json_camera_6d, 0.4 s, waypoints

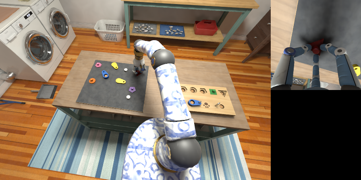R 25 -158 960, 0 52 86, -97 -22 13, 29, tips 0 -23 146, 19 11 147, -20 12 146. Base. Camera 777, 0 -52 -85
{"arm": {"position": [0.025, -0.158, 0.960], "rotation": [-0.261, 0.827, -0.498, -0.965, -0.224, 0.133], "gripper": 0.029, "thumb": [0.000, -0.023, 0.146], "index": [0.019, 0.011, 0.147], "middle": [-0.020, 0.012, 0.146]}, "base": [0.000, 0.000, 0.000]}

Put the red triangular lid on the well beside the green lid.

{"arm": {"position": [0.025, -0.159, 0.960], "rotation": [-0.261, 0.828, -0.497, -0.965, -0.225, 0.132], "gripper": 0.018, "thumb": [0.000, -0.017, 0.146], "index": [0.014, 0.008, 0.147], "middle": [-0.016, 0.009, 0.146]}, "base": [0.000, 0.000, 0.000]}
